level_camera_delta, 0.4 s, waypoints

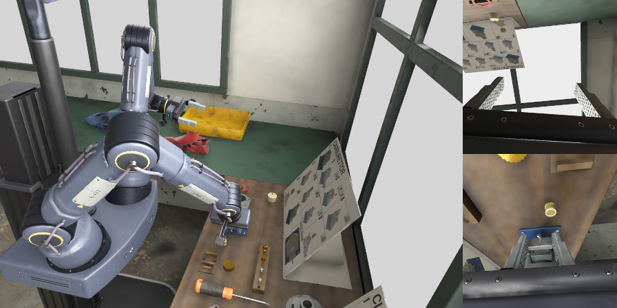R 40 703 754, 10 88 47, -98 0 21, 37. L -108 527 1213, 97 18 -18, 22 -18 96, 110. Base. Camera 757, 3 50 87, 100 -5 0

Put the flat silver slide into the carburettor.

R506500520500500500463 L500499500500500500500 B500500500
